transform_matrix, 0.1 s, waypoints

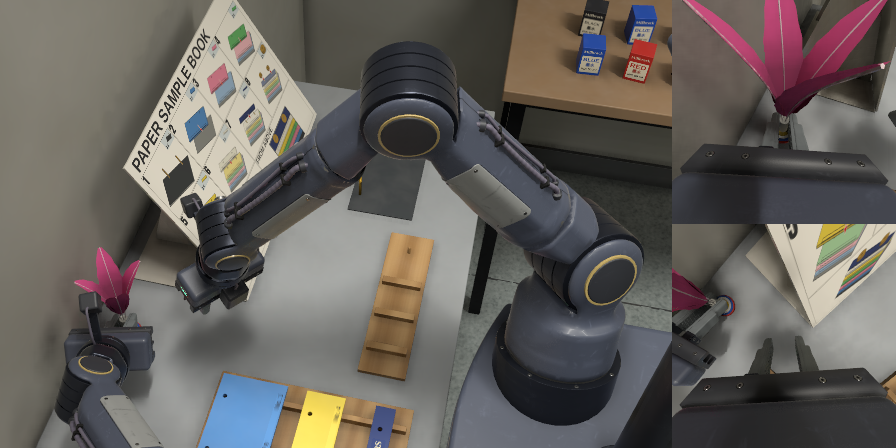R 535 -167 84, 23 -19 -95, -64 -76 0, 31. L 668 -126 36, 21 -79 -58, -97 -26 0, 12. Base. Camera 208 493 1134, 14 -61 -78, -98 -22 0
right matrix: 0.729 -0.645 0.231 0.535 -0.616 -0.764 -0.190 -0.167 0.299 -0.004 -0.954 0.084; gripper: 0.031
left matrix: 0.147 -0.966 0.211 0.668 -0.556 -0.257 -0.790 -0.126 0.818 -0.001 -0.576 0.036; gripper: 0.012
base: 0.000 0.000 0.000

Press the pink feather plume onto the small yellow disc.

right matrix: 0.732 -0.642 0.228 0.536 -0.614 -0.767 -0.187 -0.166 0.295 -0.003 -0.955 0.084
left matrix: 0.145 -0.966 0.212 0.668 -0.557 -0.257 -0.790 -0.126 0.818 -0.004 -0.576 0.033; gripper: 0.034
base: 0.001 0.000 -0.001
